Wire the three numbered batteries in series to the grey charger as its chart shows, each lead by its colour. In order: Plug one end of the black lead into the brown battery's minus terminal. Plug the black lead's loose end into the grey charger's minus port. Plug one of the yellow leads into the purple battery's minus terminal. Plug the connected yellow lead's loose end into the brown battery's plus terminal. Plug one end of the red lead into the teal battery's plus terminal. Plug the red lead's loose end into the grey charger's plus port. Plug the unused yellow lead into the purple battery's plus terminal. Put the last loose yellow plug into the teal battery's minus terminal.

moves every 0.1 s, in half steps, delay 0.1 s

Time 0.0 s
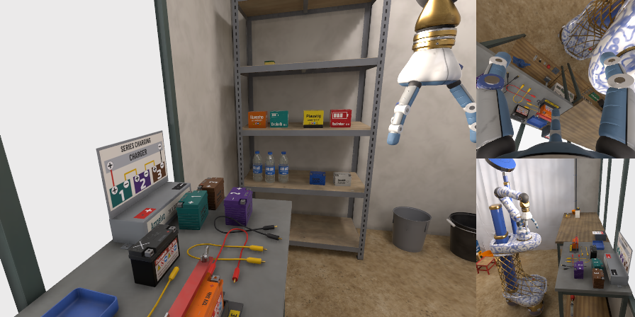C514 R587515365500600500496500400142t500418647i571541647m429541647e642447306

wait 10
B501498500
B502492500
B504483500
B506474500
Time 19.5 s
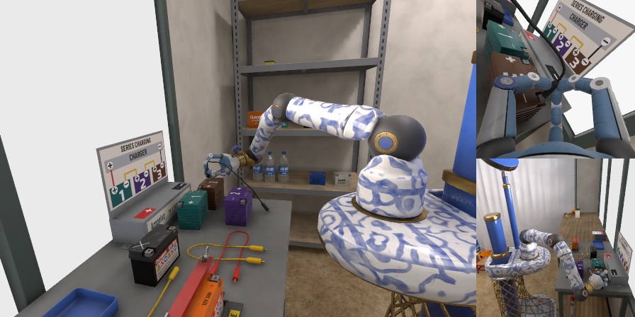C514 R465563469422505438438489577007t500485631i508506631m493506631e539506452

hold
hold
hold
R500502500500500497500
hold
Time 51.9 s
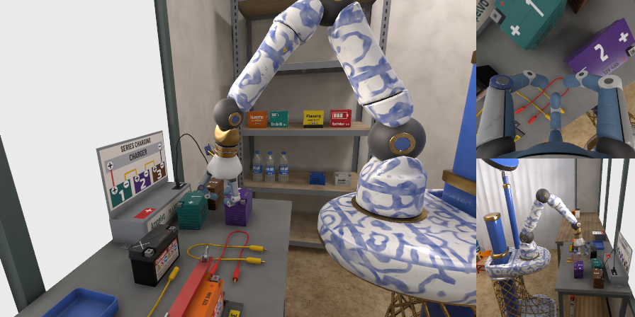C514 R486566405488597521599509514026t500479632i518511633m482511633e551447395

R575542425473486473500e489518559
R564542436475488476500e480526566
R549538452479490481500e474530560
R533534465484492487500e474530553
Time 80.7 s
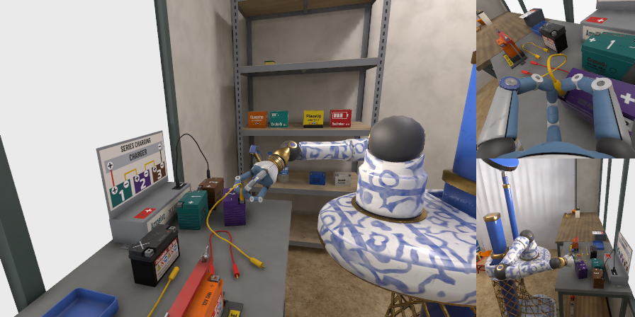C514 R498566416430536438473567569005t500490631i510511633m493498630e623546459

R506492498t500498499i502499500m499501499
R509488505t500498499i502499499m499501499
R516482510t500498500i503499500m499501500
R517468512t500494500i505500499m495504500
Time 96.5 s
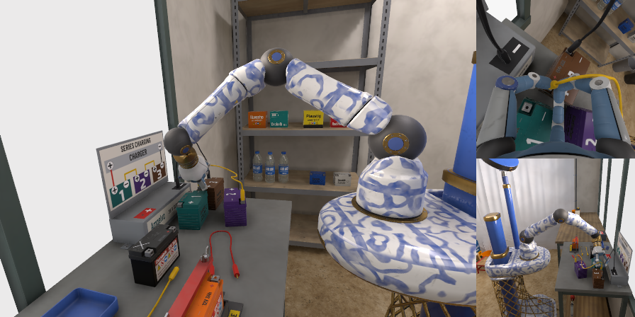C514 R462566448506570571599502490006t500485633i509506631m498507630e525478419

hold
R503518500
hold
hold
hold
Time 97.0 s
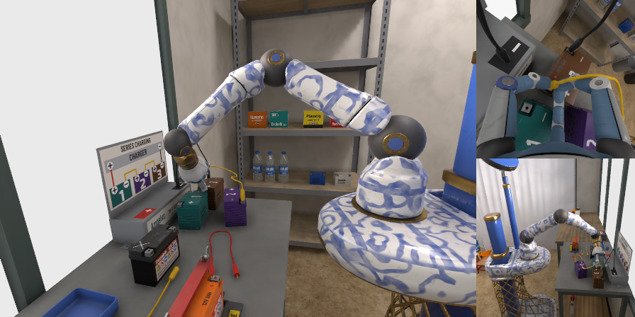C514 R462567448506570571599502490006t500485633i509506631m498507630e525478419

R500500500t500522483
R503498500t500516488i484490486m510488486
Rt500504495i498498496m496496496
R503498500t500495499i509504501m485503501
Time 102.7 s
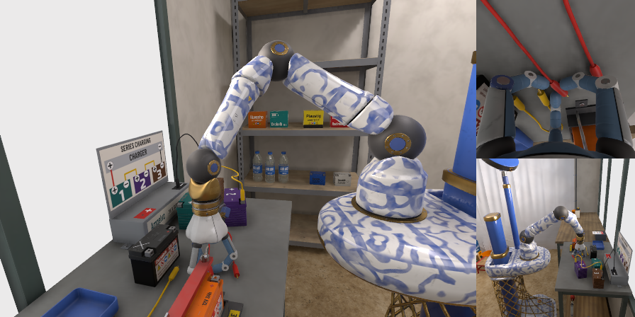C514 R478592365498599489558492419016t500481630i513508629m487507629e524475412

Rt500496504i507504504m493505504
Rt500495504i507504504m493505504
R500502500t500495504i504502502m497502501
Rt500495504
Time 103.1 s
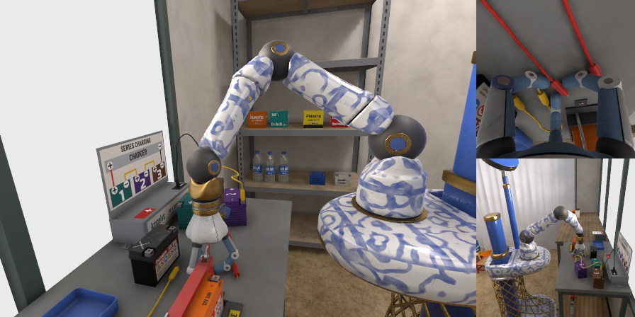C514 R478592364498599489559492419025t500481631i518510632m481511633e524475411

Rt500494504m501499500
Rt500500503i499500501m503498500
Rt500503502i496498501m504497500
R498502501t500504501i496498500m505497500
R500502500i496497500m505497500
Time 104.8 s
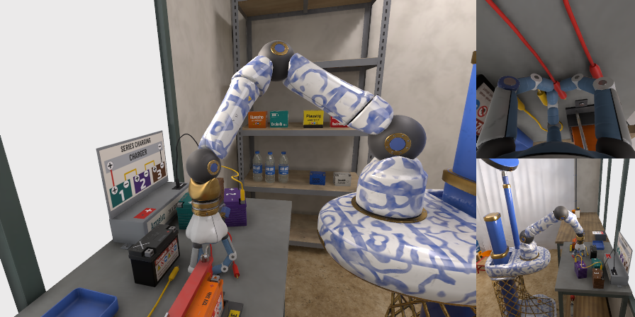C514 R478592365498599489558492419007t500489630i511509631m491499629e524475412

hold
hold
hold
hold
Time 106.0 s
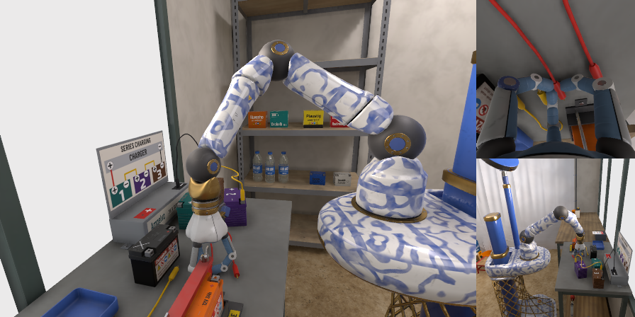C514 R478591365498599489559492419007t500489630i510510632m491499629e524474412

R493458511516494510500
R490446519523490515500
R484436531532488517500
R476426546545484523500
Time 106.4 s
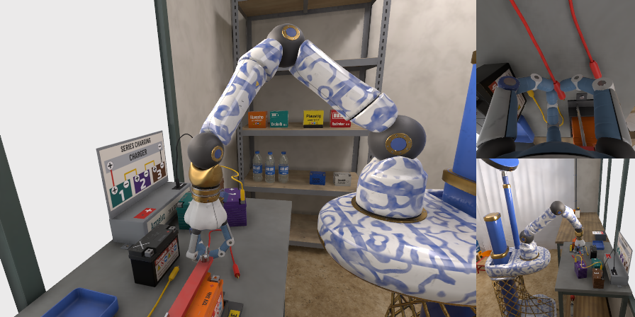C514 R476582368490599501562507422007t500489630i510510632m491499629e529467407

R468420558554482525500
R459422570563480526500i488488489m513500492
R454432577567480525500
R453444581572480524500
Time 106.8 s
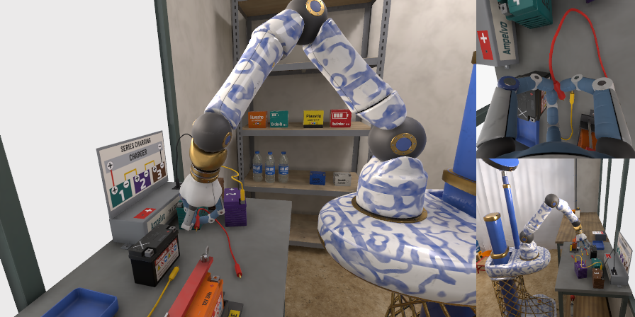C514 R468566382471589536567545441007t500489630i510510632m491498629e536457395

R451454585573482523500
R451466588575486518500e458534468
R451476588577488517500e443552472
R454488579575490516500
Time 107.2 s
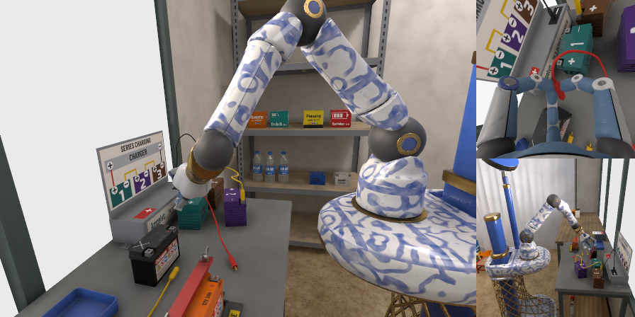C514 R458556401455556570563575481007t500489630i510510632m491498629e533459386

R460498567568494514500
R468506552556496511500
R477514538542498507500
R488520526527500504500
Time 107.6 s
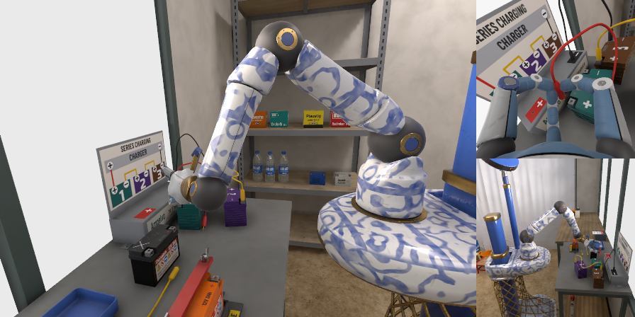C514 R450555414449518584557580517007t500489630i510510632m491498629e521472381

R493524514513500503500
R498516507i488487489m513501493
hold
hold
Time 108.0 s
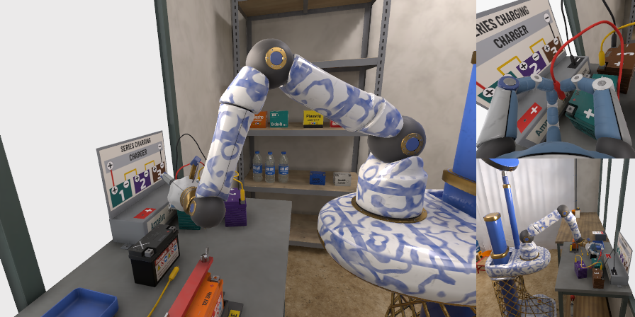C514 R449558417449510585556579524007t500489630i510510632m491498629e516480379

hold
R500488500
R500476500
R501466502
R501456502
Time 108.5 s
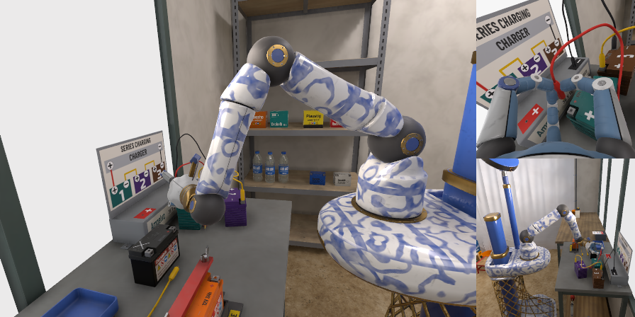C514 R449556417449510585556579524007t500489630i510510632m491498629e517478379

R500438500
R500418500498500501500
R506396501490502513500
R511380501482504525500
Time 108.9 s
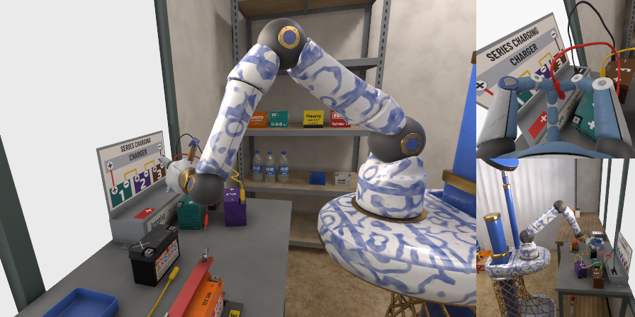C514 R449544417448511585556579524007t500489630i510510632m491498629e523469380

R521374501474506532500
R531372500473506533500
R540374498471508531500
R546376499470508533500i488486488m513502492
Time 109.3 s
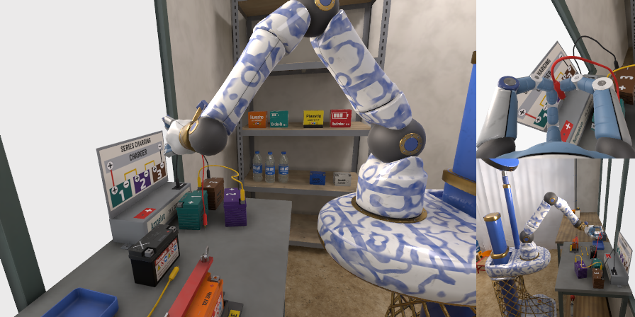C514 R453518417449514585539592508007t500489630i510510632m491498629e541453383

R550380495469508531500
R557386487470510530500
R561396467469510528500
R562410446469510528500
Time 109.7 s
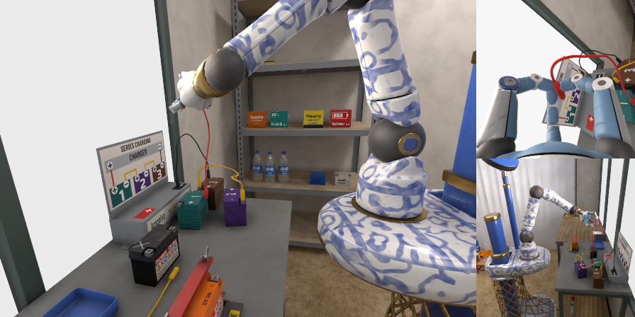C514 R463493415449522584517597485007t500489630i510509632m491498629e564442384

R558434426470512527500
R549458412472512526500
R540480410474512522500
R534494415477512519500
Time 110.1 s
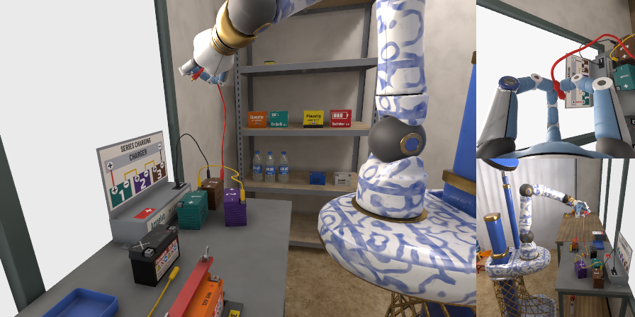C514 R475479401450530581496593464007t500489630i510509632m491498629e579439382

R526506421480510517500
R521510431484510516500
R518512441486508514500
R515512446486508511500
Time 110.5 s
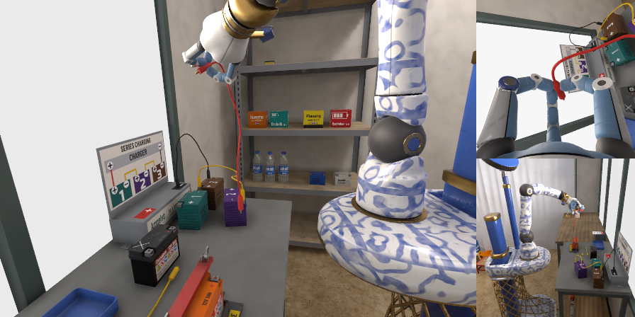C514 R482479385451535580481585451007t500489630i510509632m491498629e578439380

R515514452488508510500
R513516453489506512500
R516524453487508513500
R518534449485508513500
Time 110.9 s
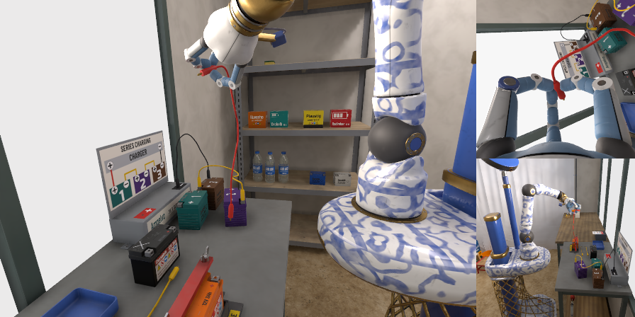C514 R485482374452538579471578445007t500489630i510509632m491498629e574440378

R516562448488506510500
R514590454489506506500t500508495i488486488m513503493
R504614476491502502500
R493618504496500498500
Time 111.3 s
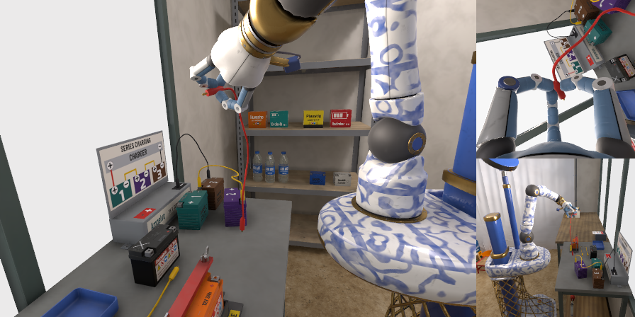C514 R489494364453542578463570440007t500489630i510509632m491498629e567442374

R479602531505494491500
R467578545514490483500e451516504
R466548546519488479500
R470530543519488479500
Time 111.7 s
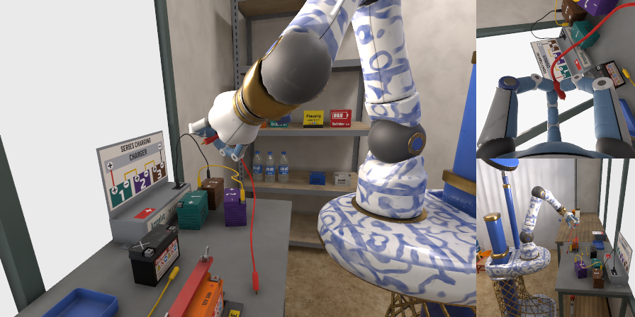C514 R485516368453541578469575441007t500489630i511509632m491499630e557445372

R474520537519488482500
R471518540520488481500
R458526556528484471500
R445536574541480461500
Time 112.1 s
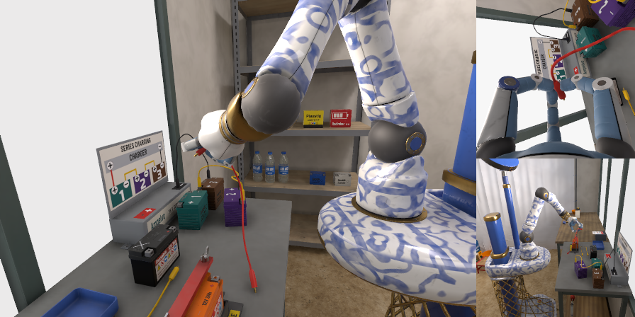C514 R478521377452537579485586451007t500489630i511509632m491499630e552447374

R438544588545480455500
R436544589547480453500
R435544588547482453500
R435546588549484452500
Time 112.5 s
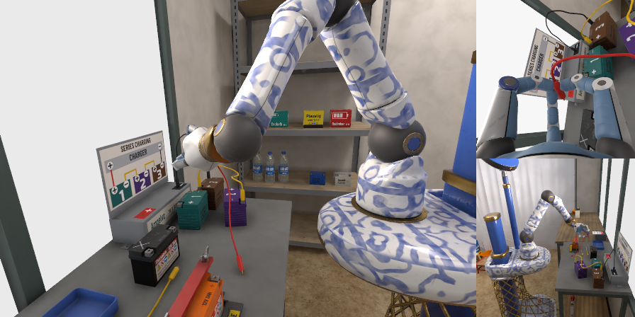C514 R466529393451527583518596479007t500489630i511509632m491499630e541453376

R435548588549484452500
R440552584547486453500
R454566564539490462500
R469576541528494474500
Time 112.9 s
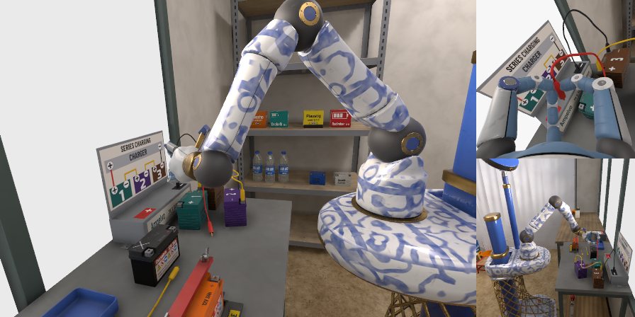C514 R454538409449517585547588511007t500489630i511509632m491499630e528464380

R485572520515496487500
R495558507
R500546500
R500532500
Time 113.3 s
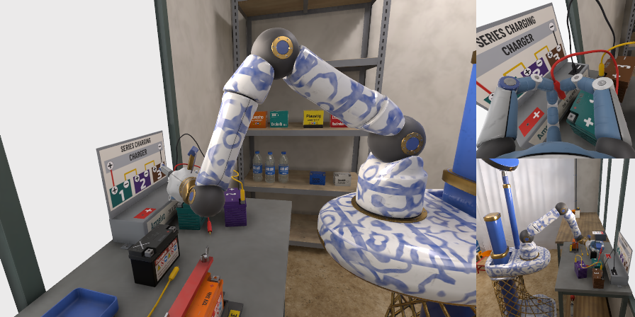C514 R449554417449510585559576527007t500489630i511509632m491499630e518476379

R500518500
hold
hold
hold
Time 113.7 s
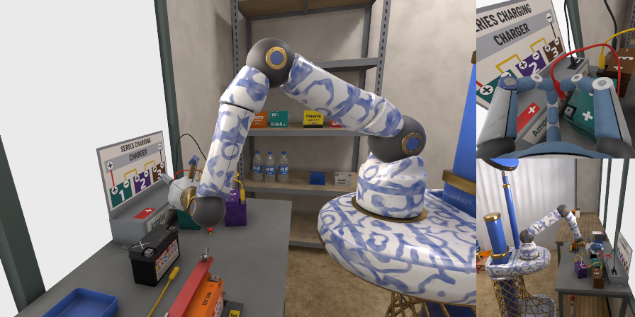C514 R449558417448510585559576527007t500489630i511509632m491499630e516480379

R503492495
R505484488499502498500
R509476480497508500500
R510472474497518500500
R509470467494536499500
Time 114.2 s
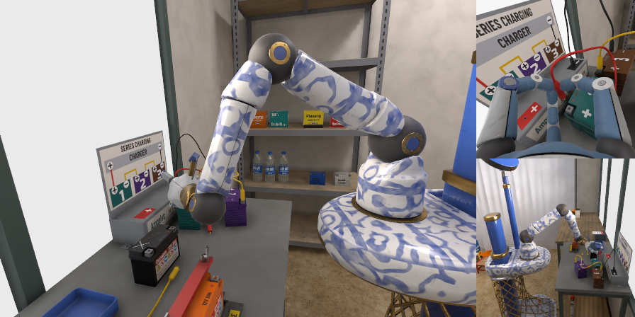C514 R450555415450511586560576525007t500489630i511509632m491499630e517477378

R509474461492554499500
R509484461490570500500e469560479
R510494468490576500500e461586475
R507510489492574499500e462602467
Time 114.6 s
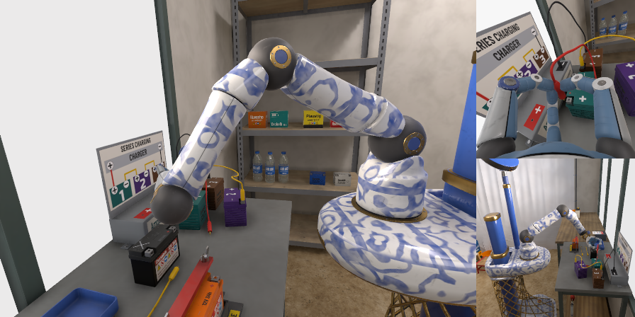C514 R452550408482516597564577499007t500489630i511509632m491499630e515483373

R502520509496560501500e469604466
R496524527497536503500e478576479
R492526540
R491520546501502502500
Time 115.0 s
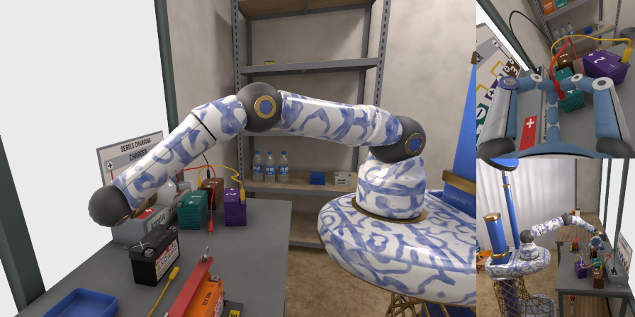C514 R454554409524521595557576469007t500489630i511509632m491499630e509502368

R489516543i488485487m514504493
R491512533
R495508525
R497504513
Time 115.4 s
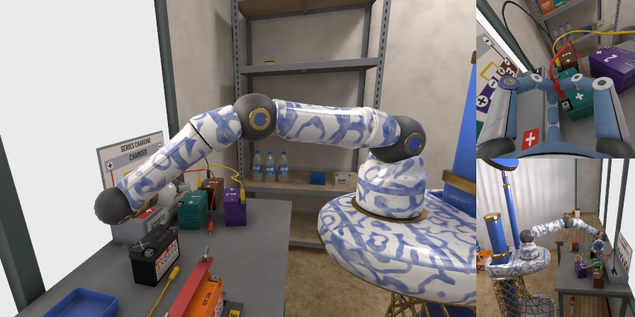C514 R453558417525521595556576468006t500489630i511509632m491499630e507506371

hold
hold
hold
hold
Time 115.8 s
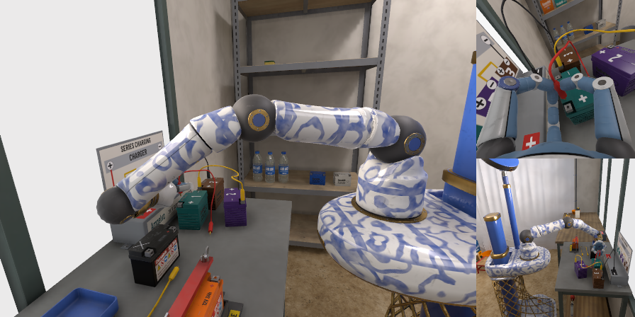C514 R452559419525521595556576469006t500489630i511509632m492499630e507506372

hold
hold
hold
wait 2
R500500500
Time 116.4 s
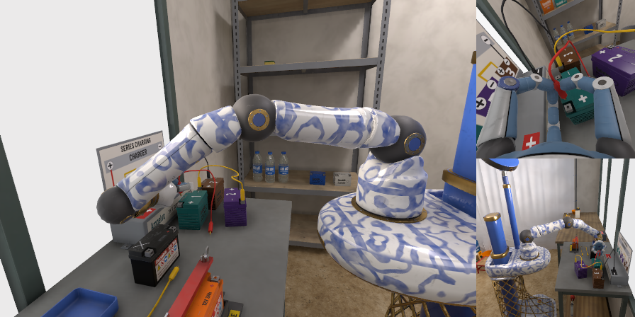C514 R452559419525521595556576469007t500489630i512509632m492499630e507506372

R501504494500500503500
R501506492501500507500
R500508490501502507500
R500508490502502506500i486487487m513502492
R499508493
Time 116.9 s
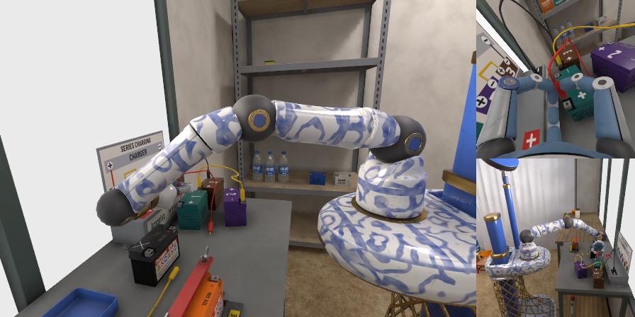C514 R452559418524521595554578469007t500489630i512509632m492499630e507507371

R500508500500500503500
R501508504
R499510506
R498510504
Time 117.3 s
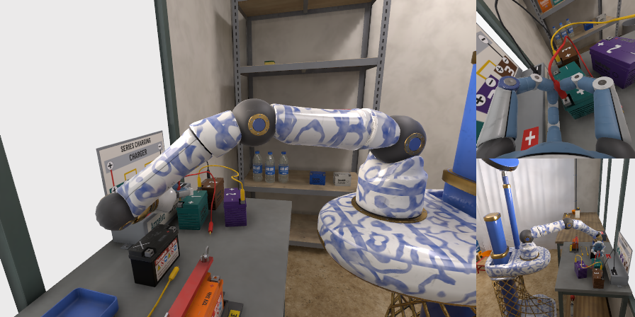C514 R452562417525521595552580468006t500489630i511509632m492499630e507508371

R499510506
R499510506
R499510506
R499510506
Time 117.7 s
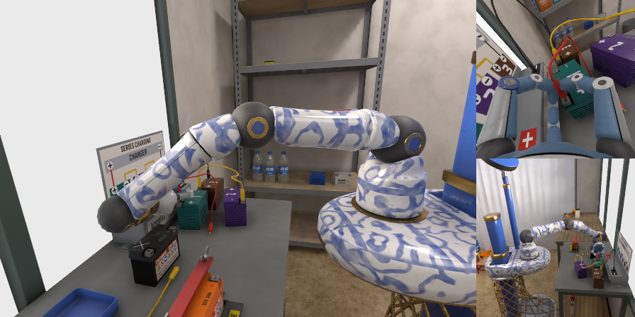C514 R452564418525521595552580468006t500489630i511509632m492499630e506510372

R501510504
R500500500
hold
hold
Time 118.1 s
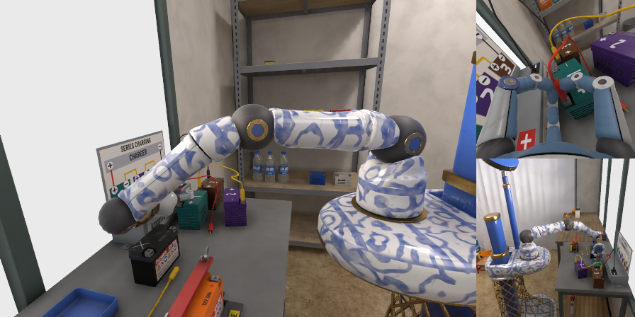C514 R452565418525522594552580468006t500489631i512508632m492499630e506511372

hold
Ri485489488m512502493
hold
hold
R500500500
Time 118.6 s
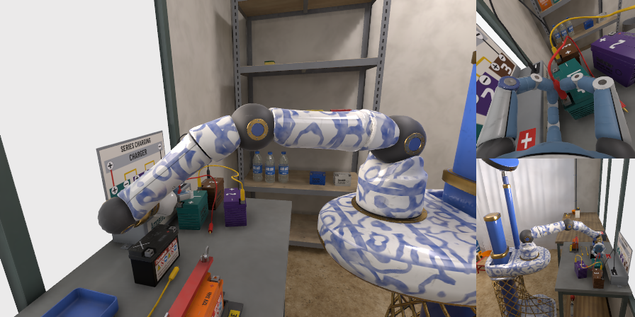C514 R452564418525522594552580468006t500489631i512509632m492499630e506510372

R500502497498500501500
R500502497496500501500
R500502497494500499500
R499502496494500499500
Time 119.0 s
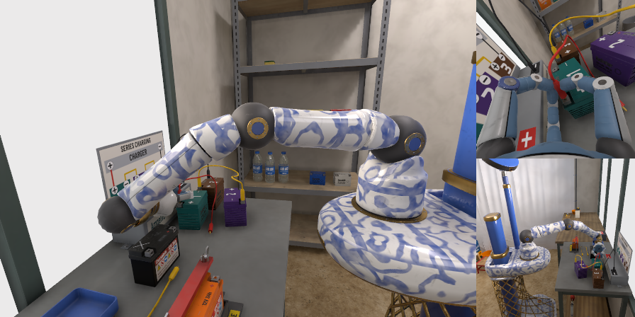C514 R452564418524523594551579467006t500489630i512509632m492499630e506510372

R498504494492500499500
R498504494492498499500
R499504496492498499500
R499502493493500498500
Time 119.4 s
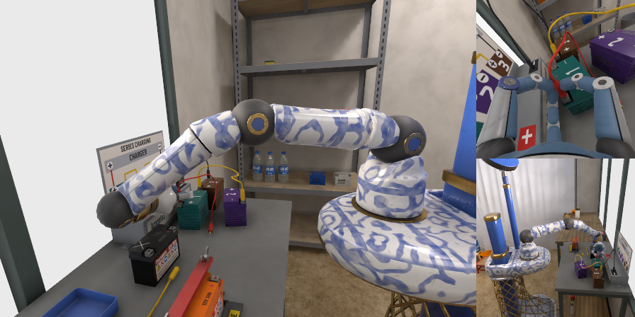C514 R452565417524528593552577464006t500489630i512509632m492499630e506508373

R499504493493500498500
hold
hold
hold
